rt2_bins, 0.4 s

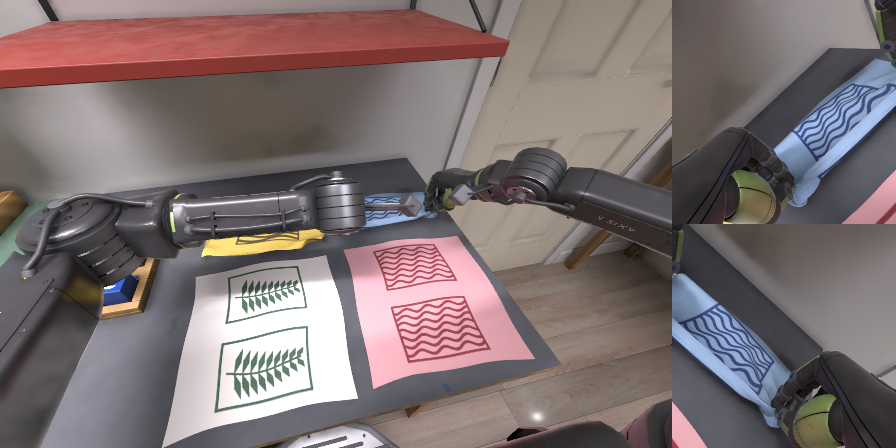R 489 -325 25, 16 4 -99, 97 17 17, 0, tips 15 50 120, 22 58 126, 4 61 123, -12 56 122, -28 58 110. L 486 -118 26, 18 -4 -98, -97 18 -18, 0, tips 18 -51 120, 18 -61 126, 5 -50 123, -12 -50 122, -28 -52 110. Base. Head -12 45. Camera 101 -20 426, 69 -14 -71, -21 -98 0

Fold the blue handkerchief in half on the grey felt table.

0 118 128 125 126 134 128 255 128 128 128 128 128 128 128 128 128 128 128 128 128 128 128 118 129 124 129 134 128 255 128 128 128 128 128 128 128 128 128 128 128 128 128 128 128 128 128 128 128 128
